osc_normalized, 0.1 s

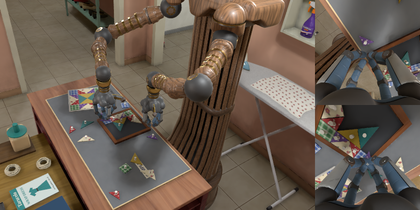R 611 -42 957, 0 0 -100, 100 -3 0, 5, tips 0 -13 178, 13 0 178, 0 12 178, -12 0 178. L 414 140 971, 1 0 -100, 95 33 1, 17, tips 0 18 178, 18 0 179, 0 -19 178, -18 0 179. Base. Camera 1103 1229 2078, -44 -66 -61, -86 51 6

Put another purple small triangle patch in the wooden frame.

[-0.038, 0.038, -0.001, -0.003, -0.004, -0.079, 1.00, 0.000, 0.000, 0.000, 0.000, 0.000, 0.000, 0.000, 0.000, 0.000, 0.000, 0.000, 0.000, -0.005, 0.030, 0.001, -0.003, -0.001, -0.059, 0.82, 0.000, 0.000, 0.000, 0.000, 0.000, 0.000, 0.000, 0.000, 0.000, 0.000, 0.000, 0.000, 0.000, 0.000, 0.000]
